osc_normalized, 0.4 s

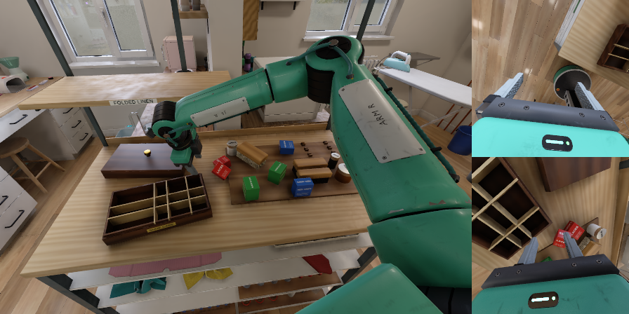R 636 -98 118, 23 -26 -94, 83 -45 33, 54. L 513 439 267, 0 0 -100, 0 -100 0, 110. Base. Head -23 39. Camera 134 -31 546, 71 -30 -63, -38 -92 0

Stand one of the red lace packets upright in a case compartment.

[0.034, -0.150, 0.006, -0.066, -0.038, -0.428, 0.02, 0.000, 0.000, 0.000, 0.000, 0.000, 0.000, -1.00, 0.000, 0.000, 0.000, 0.000, 0.000]
